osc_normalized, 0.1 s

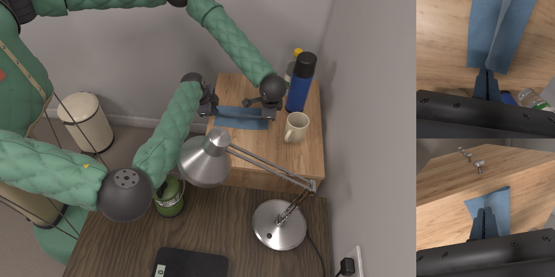R 717 237 814, 30 27 -91, -4 96 28, 2. L 917 243 815, -1 28 -96, -4 96 28, 2. Camera 863 -567 1736, -13 58 -80, 99 16 -5

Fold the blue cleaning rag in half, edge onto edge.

[-0.004, -0.019, -0.051, 0.036, -0.007, 0.001, 1.00, -0.004, -0.020, -0.048, 0.032, 0.002, -0.001, 0.98]
